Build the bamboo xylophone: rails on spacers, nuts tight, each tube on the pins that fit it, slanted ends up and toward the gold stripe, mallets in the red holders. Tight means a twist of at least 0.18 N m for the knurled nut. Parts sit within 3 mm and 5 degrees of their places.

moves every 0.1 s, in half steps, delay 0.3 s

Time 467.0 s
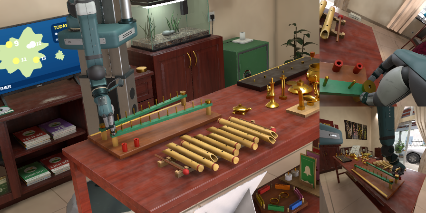C520 R440667646515599500506500400016t516524624i515566626m506544570e421531696

Rt484508500i515493500
Rt492509500i508492499
Rt501510500i499490499
Rt508512499i494488497
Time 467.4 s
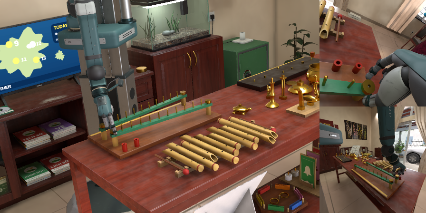C520 R440667646515599500505500400014t501526624i530565626m506544570e421531696

Rt509511499i493489497
Rt510507500i494492498
Ri494492497
Rt511506499i493492497
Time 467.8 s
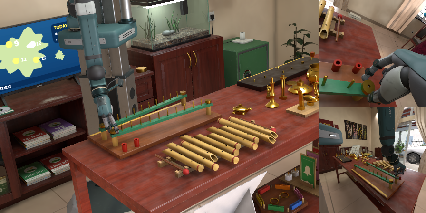C520 R439667646515599500505500400003t501533624i530558625m506544570e421531696

Rt512507498i493492496
Rt513507497i493492496
Rt514508497i494492496
Rt514509498i494492497
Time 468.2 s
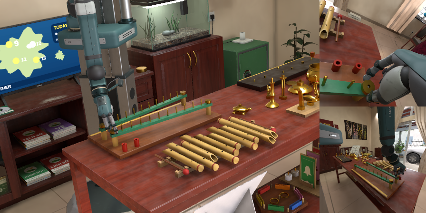C520 R440667646515599500505500400006t503531624i525560626m506544570e421531696

Rt513510498i495491497
hold
Rt509506499i498494498
Rt509498500i498502500
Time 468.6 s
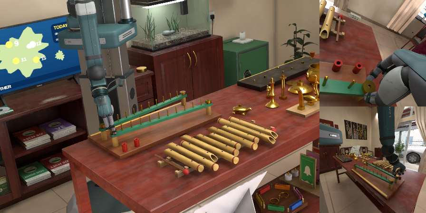C520 R440667646515599500506500400010t507529624i518563626m506544570e421531696

Rt509493500i498506500
Rt507495500
hold
Rt500499500
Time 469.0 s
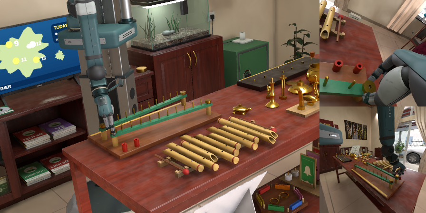C520 R440667646515599500506500400016t514525624i515566626m506544570e421531696

Rt499499500i501501500
Rt500501500i500501500
Rt499501500i500501500m500500502
Ri500501500m500499504
hold
R500500500500498502500m500500502
R500500500500496502500m500500501
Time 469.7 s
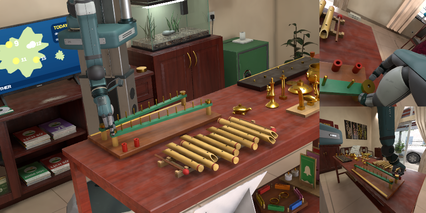C520 R439667646515599500505500400019t516523624i515570626m506544571e421531696

R502500500500492506500
R502500500497486510500
R504498500497478514500
R504498502495474518500
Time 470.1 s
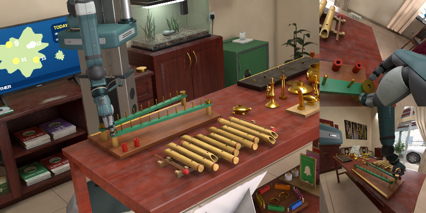C520 R439667646514599501507500400019t516523624i515571626m506544574e421531696

R504500502495470520500
R504500502495470522500
R504500500495472520500
R504500500495476516500
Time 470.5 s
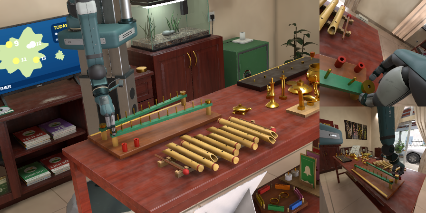C520 R440667646503600499523498403019t516523624i515571626m506543574e422530696

R504500502497482512500
R502500502500488508500
R500500500500492504500
R500500500
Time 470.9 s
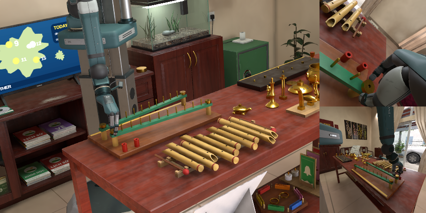C520 R440667646490599495541499409019t516523624i515571626m506543574e423530697

hold
R500500500500500500500
R500500500
Rt500504501i500494500
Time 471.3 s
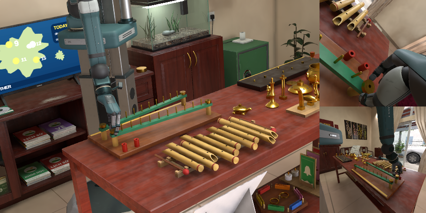C520 R440667646488599494545500411019t516523624i515571626m506543574e423530697

hold
Rt500504500i500494500
Rt499506500i500494500
Rt500501499i500497499
Rt500505499i500495498m500500499
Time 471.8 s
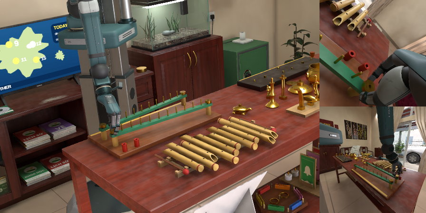C520 R440667646488599494545500411014t516526625i515566626m506543574e423530697

Rt500509497i501491497m500500497
Rt501512497i502489497
Rm500500497
Rm500500497
Rm500500497
Rm500500497
hold
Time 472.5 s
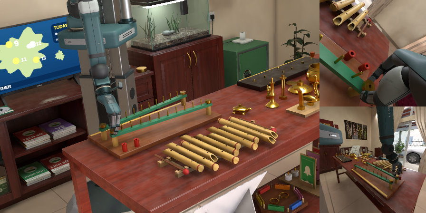C520 R440667646488599494545500411011t515528624i516564625m506544571e423530697

Rm500500497
hold
Rm500500497
hold
hold
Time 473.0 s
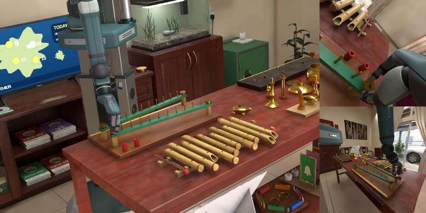C520 R440667646488599494545500411011t515528624i516564625m507544566e423530697

Rm500501498
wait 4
Rt501505499i501495499m500500501
Rt500496500i500504500m500500502
Rt498495500i502505500m500500503
Rt493497500i507503500m500500503
Rt487502500i512498500
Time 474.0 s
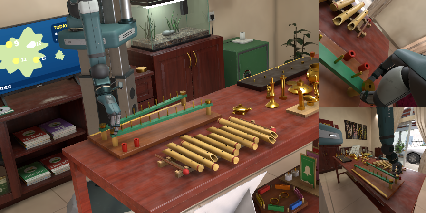C520 R440667646488599494545500411012t515527624i516564625m507545563e423530697

Rt485507500i513493500m500500502
Rt490508500i509492500
Rt498509500i502491499m500500502
Rt506511499i495489497
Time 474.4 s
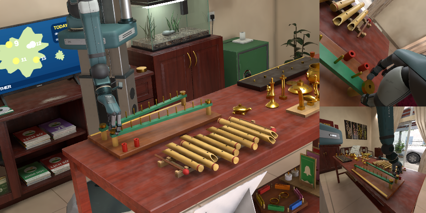C520 R440667646488599494545500411017t509524624i523567626m507545566e423530697

Rt509512499i493488497
Rt510507500i494492498
Rt510507499
Rt511507499i494493497
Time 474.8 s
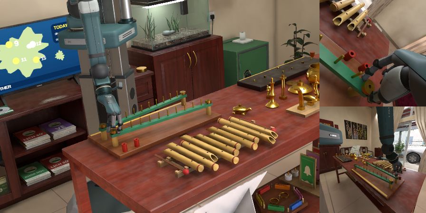C520 R440667646488599494545500411003t501533624i530557625m507545568e423530697

Rt512507498i494493496m500500501
Rt514507498i494493496
Rt515508498i493493497
R496498500t517509498
Rt517510498i495492497
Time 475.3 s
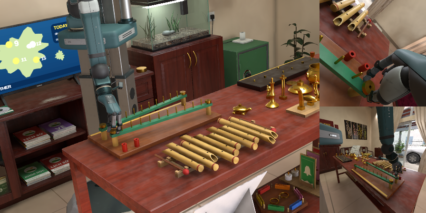C520 R440667646488599494545500411004t501532624i526558625m507545569e424530697

Ri497491497
Rt514498501i496503500
Rt513495501i497506500
Rt511496500
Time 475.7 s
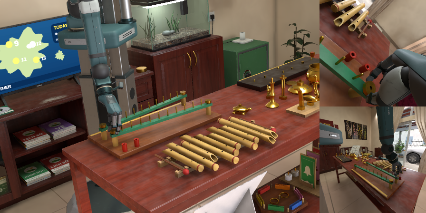C520 R441667646488599494546500411009t504529623i518561626m507545569e424530697

Rt498498500i503503500
Rt489501500i510499500
Rt484505500i515495500
Rt486508500i513493500
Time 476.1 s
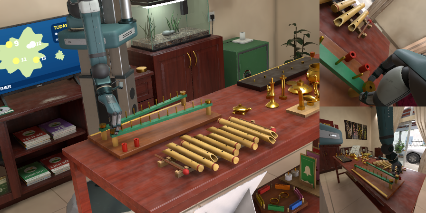C520 R440667646488599494545500411017t516524624i515567626m507545569e423530697

Rt494509499i506492499
Rt503511499i498490498
Rt509512499i493488497
Rt511508500
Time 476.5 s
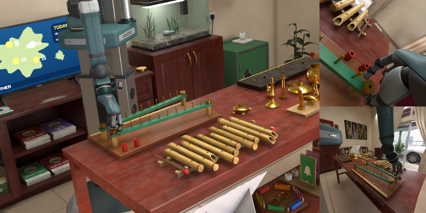C520 R440667646488599494545500411010t500529625i531562626m507545569e423530697

Ri494492497
Rt510507499i494492497
Rt511507498i494492496
Rt512507498i493492497
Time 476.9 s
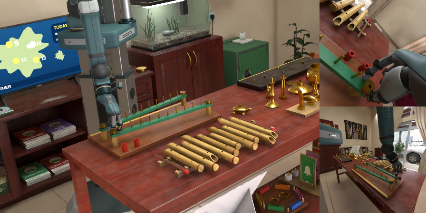C520 R440667646488599494545500411004t502533625i529558626m507545569e423530697

Rt514508497i493492496
Rt515509498i493492497
Rt515510497i494491496
Rt515511498i496490497
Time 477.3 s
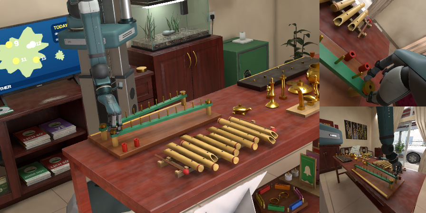C520 R441667646488599494545500411007t503530624i523560626m507545569e424530697

Rt513511498i499490497
Rt512506499i499495498
Rt512498500i498503499
Rt512495501i498506500
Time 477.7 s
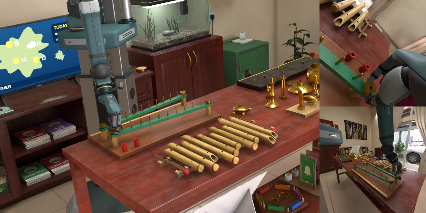C520 R441667646488599494546500411010t505528624i517562626m507545569e424530697

hold
Rt502498500
Rt499499500
Ri501500500
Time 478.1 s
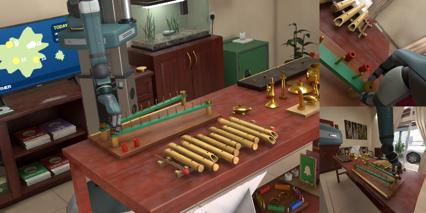C520 R441667646488599494545500411016t516524624i515567625m507545569e424530697

Rt500501500i500501500
Rt499501500m500500502
hold
Rt499499500i500503500m500500502
Rt500498500m500500502
Rt500498500
hold
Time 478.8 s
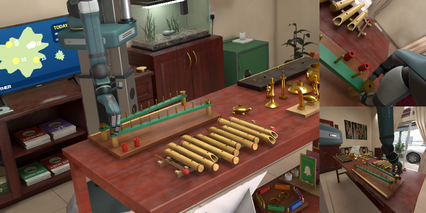C520 R440667646488599494545500411018t515524624i515569626m507545571e423530697

Rm500499501
hold
Rm500499501
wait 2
R500490500
R500476500
R500452500
R494436500500502500500
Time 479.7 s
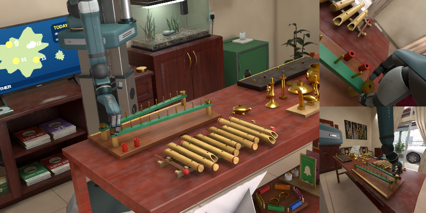C520 R440667646488599494545500411021t515522624i515572626m507543574e423529697

R466436496500508500500
R432450494500514500500
R404470493500520500500
R388488494500524500500
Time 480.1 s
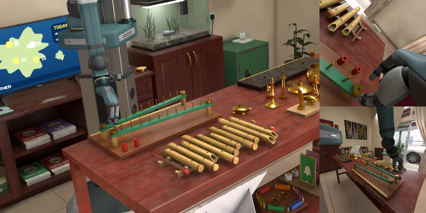C520 R438656646488599494543500410021t515522624i515572626m507543574e421520701

R384498497500526500500
R382500503500526500500
R381502509500526500500
R383500515500526502500
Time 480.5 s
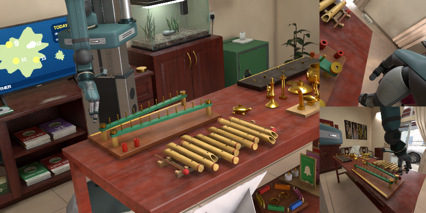C520 R417652645487599496528500404021t515522624i515572626m507543574e409516702

R383500521500526502500
R382500525500526502500
R384500532500526500500
R388500538502526500500
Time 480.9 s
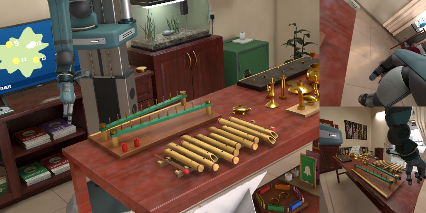C520 R394652648487599499510500401021t515522624i515572626m507543574e396515702

R389500542500526500500
R391500546500526502500
R393500554500526502500
R395500558500528500500
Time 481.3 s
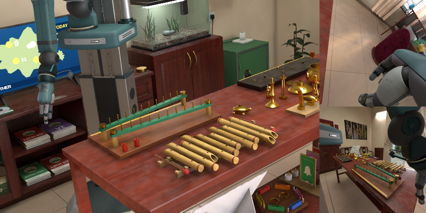C520 R374652654487599501493500400021t515522624i515572626m507543574e386514704

R398500564500528500500
R402500569502528500500
R408500573502526502500
R412500575500526502500
